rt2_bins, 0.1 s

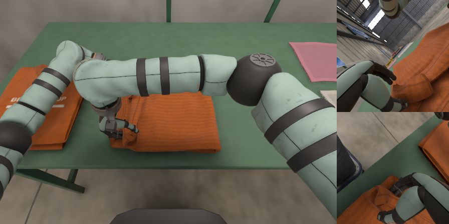R 385 119 868, 0 -56 -83, 0 83 -56, 44, tips 13 11 105, 18 67 105, 3 68 105. L 585 119 868, 0 -52 -85, 0 85 -52, 44, tips 13 -11 104, 18 -68 105, 4 -68 106. Base. Head 0 45. Camera 175 2 1293, 55 0 -83, 0 -100 0

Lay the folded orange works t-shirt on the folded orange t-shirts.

0 128 127 128 139 128 128 117 128 128 128 128 128 128 128 128 128 128 126 128 136 128 128 115 128 128 128 128 128 128 128 128 128 128 128 128 128 128
